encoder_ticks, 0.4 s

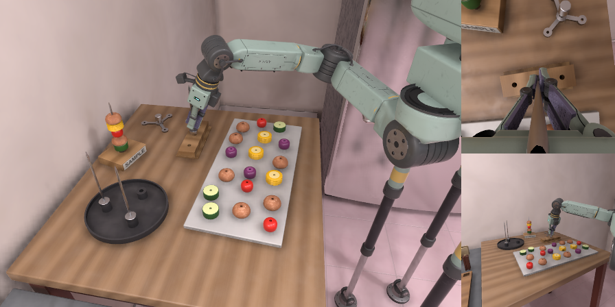R joints 88 94 -76 101 -99 87 44, 702 -352 71, 32 -19 -93, -51 -86 0, 3. Torso joints 613. Base. Camera 730 498 613, -13 -77 -62, -98 18 -2
3046,3119,1182,3193,927,3036,2545,3,613,0,0,2048

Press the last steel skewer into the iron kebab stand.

2971,3154,1199,3172,944,3067,2603,0,612,0,0,2048
